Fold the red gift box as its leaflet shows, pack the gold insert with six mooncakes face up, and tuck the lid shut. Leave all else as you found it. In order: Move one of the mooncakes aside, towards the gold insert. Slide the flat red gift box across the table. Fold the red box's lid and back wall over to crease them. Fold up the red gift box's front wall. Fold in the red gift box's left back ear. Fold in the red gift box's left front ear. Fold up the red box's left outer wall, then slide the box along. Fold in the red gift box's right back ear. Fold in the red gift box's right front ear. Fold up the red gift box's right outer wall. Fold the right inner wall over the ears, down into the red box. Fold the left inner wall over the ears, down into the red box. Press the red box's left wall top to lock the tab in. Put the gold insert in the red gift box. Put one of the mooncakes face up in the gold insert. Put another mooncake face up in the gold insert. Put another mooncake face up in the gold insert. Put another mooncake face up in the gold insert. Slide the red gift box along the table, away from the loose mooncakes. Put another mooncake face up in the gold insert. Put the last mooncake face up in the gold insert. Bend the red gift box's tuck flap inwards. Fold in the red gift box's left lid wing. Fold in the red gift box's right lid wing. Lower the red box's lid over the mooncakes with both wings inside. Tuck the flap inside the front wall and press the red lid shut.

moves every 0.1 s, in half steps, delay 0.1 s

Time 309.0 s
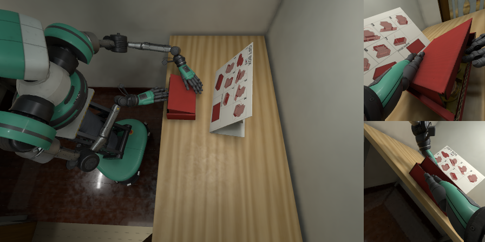C567 R451742387532594514586465537028t556604574i527644597m504651606r483642600l460623585e377721296 L498742408500594465432526568029t556396574i527357596m504347602r483356598l460377585e402699457

R474450485499500506500 L504526502501500485500i501502503
R514430467497500512500m500503496r501502498 L504524502502500487500t499500501i501503504
R555440444496498522500r502502499e555478486 Li501504505
R569470440496498531500m500500499e561474484 L501516503504502497500t498500501i500505506
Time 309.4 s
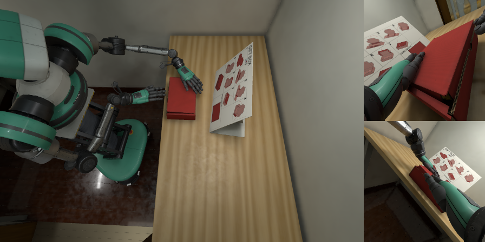C567 R446734384529595513587468537029t556604574i527644597m505651605r481644598l460623585e376721294 L500745408513592463436536568030t557396574i527355594m504347602r483356598l460377585e399702456

R550508455497498525500 L502512501504502497500t497500501i500506508
R522536482m500500499 L502514501503502495500t498500501i500507508
R504548497m500505494 Lt497500502i500508509
R499544502m500505494 L497510501504500497500i500508509
